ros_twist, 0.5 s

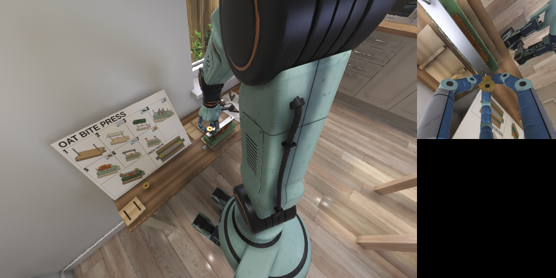R 273 -199 128, 0 1 -100, -25 97 0, 23, tips 0 -18 146, 18 10 146, -17 9 146. Base. Camera 27 151 628, 35 -48 -81, -81 -59 0

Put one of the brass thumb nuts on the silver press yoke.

twist: {linear: {x: 0.000, y: 0.000, z: -0.025}, angular: {x: 0.00, y: 0.00, z: 0.00}}
gripper: {position: 0.008}
thumb: {thumb_x: 0.000, thumb_y: 0.000, thumb_z: 0.000}
index: {index_x: 0.000, index_y: 0.000, index_z: 0.000}
middle: {middle_x: 0.000, middle_y: 0.000, middle_z: 0.000}
cmd_vel: {linear: {x: 0.000, y: 0.000}, angular: {z: 0.000}}
